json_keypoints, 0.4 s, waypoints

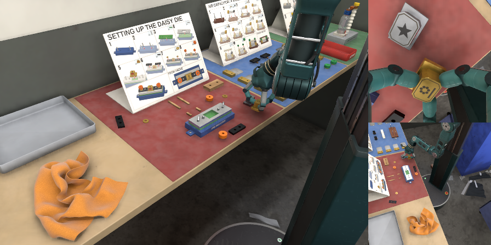R 121 -328 32, 0 0 -100, -92 40 0, 28, tips 0 -23 135, 19 11 136, -19 11 136. Base. Camera 198 678 656, 17 -79 -59, -97 -23 3
{"arm": {"points": [121.2, -328.3, 152.4, 143.2, -337.9, 32.4, 98.8, -318.5, 32.5], "thumb": [0.0, -23.5, 135.3], "index": [19.3, 11.2, 136.0], "middle": [-18.9, 10.9, 135.7]}, "base": [0.0, 0.0, 0.000]}

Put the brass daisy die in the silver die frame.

{"arm": {"points": [196.4, -275.0, 187.7, 211.4, -283.3, 67.8, 182.1, -267.1, 67.6], "thumb": [0.0, -17.5, 132.3], "index": [8.3, 4.1, 128.1], "middle": [-8.9, 3.9, 128.7]}, "base": [0.1, 0.0, 0.000]}
